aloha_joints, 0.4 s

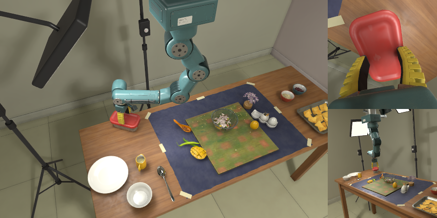R joints -70 -34 47 80 0 -93 19, 155 241 72, 1 1 -100, -77 64 0, 63. Torso joints 438. Base. Camera -692 347 1070, 61 -25 -75, -38 -92 0
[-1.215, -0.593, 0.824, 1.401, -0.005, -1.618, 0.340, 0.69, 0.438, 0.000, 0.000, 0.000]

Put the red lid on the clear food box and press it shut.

[-1.219, -0.599, 0.820, 1.397, -0.004, -1.621, 0.344, 0.99, 0.437, 0.000, 0.000, 0.000]
